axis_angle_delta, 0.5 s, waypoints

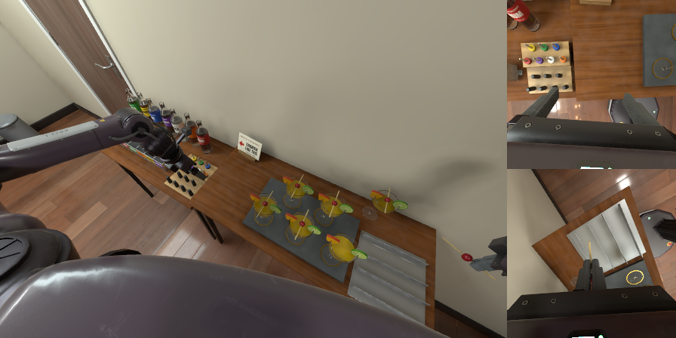R 339 -549 275, 1 0 -100, -75 66 0, 3. L 473 341 243, 27 -13 -96, -43 -90 0, 110. Base. Camera 125 16 822, 57 14 -81, 23 -97 0

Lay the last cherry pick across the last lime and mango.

right position: 1.0 10.8 1.2; rotation: 0.00 0.00 1.00 38.0; gripper: 0.4
left position: 0.0 0.0 0.0
base: 0.0 0.0 0.0
